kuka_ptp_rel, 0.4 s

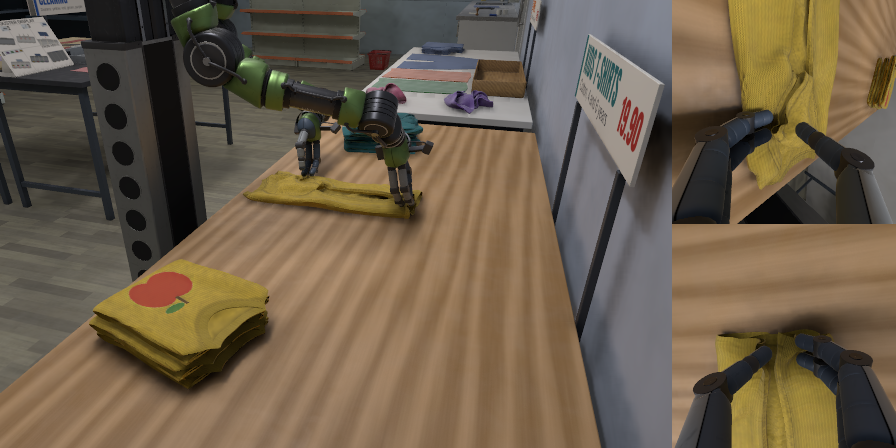R joints -15 14 64 46 -60 82, 577 -18 36, 26 7 -96, 1 -100 -7, 25, tips 0 -22 145, 12 21 147, -12 21 146. L joints 13 -21 85 78 -96 54, 292 64 45, 12 -66 -74, -9 -75 66, 25, tips 0 21 145, 12 -20 146, -12 -21 146. Torso joints 768. Base. Camera 735 -1097 504, -26 85 -45, 95 30 0

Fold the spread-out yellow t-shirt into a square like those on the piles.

R: PTP_REL {A1 0.57, A2 -0.27, A3 1.90, A4 2.94, A5 -2.20, A6 -0.51}
R: GRIP(10.4)
R: SET_thumb({thumb_x 0.0, thumb_y 6.3, thumb_z -1.9})
R: SET_index({index_x 0.0, index_y -5.9, index_z -1.7})
R: SET_middle({middle_x 0.0, middle_y -6.7, middle_z -2.0})
L: PTP_REL {A1 -0.70, A2 -2.96, A3 8.69, A4 -4.81, A5 2.05, A6 4.24}
L: GRIP(23.7)
